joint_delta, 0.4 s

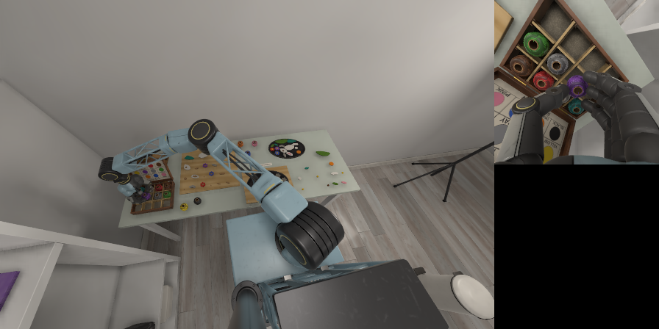R joints -26 90 73 69 -83 74 -36, 502 706 83, 0 1 -100, -64 77 1, 30, tips 0 -26 176, 30 19 177, 0 28 179, -30 20 177. Torso joints 711. Base. Head -12 57. Camera 8 190 989, 53 -11 -84, -20 -98 0

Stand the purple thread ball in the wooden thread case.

R499509490496497488498486t500504499i500500500m500494499r500500500 B500500500
